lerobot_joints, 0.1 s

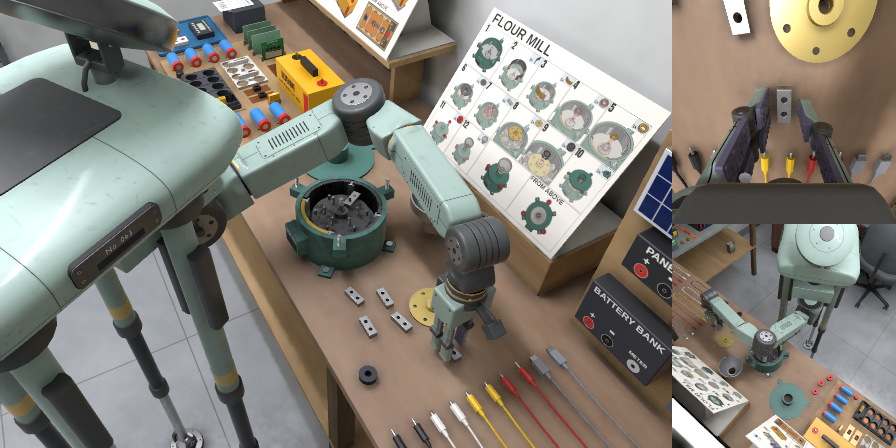R joints 27 107 87 102 73 89 -11, 318 -487 834, 0 0 -100, 89 -46 0, 30. Torso joints 551. Base. Camera -224 -598 1651, 59 38 -71, 53 -85 0
{"j1.pos": 26.6, "j2.pos": 107.0, "j3.pos": 87.4, "j4.pos": 102.1, "j5.pos": 72.9, "j6.pos": 88.9, "j7.pos": -11.3, "grip.pos": 25, "t1.pos": 551.4, "forward.pos": 0.0, "left.pos": 0.0, "turn_left.pos": 0.0}

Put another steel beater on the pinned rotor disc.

{"j1.pos": 26.5, "j2.pos": 106.2, "j3.pos": 88.5, "j4.pos": 102.7, "j5.pos": 73.9, "j6.pos": 87.9, "j7.pos": -11.9, "grip.pos": 0, "t1.pos": 551.4, "forward.pos": 0.0, "left.pos": 0.0, "turn_left.pos": 0.0}
